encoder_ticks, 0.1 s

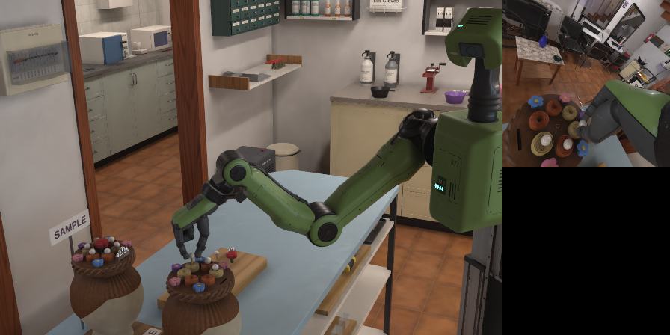R joints 49 4 87 -97 2, 675 -198 1093, 3 -3 -100, 100 -9 3, 4, tips 16 32 125, 16 58 126, 7 45 63, -11 43 55. Torso joints 762. Base. Camera 979 1012 1734, -33 -88 -33, -93 36 -3
2603,2097,3033,947,2074,4,16,32,125,16,58,126,7,45,63,-11,43,55,762,0,0,2048

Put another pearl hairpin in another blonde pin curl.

2611,2096,3058,914,2073,8,16,29,125,16,60,126,7,45,63,-10,42,56,761,0,0,2048
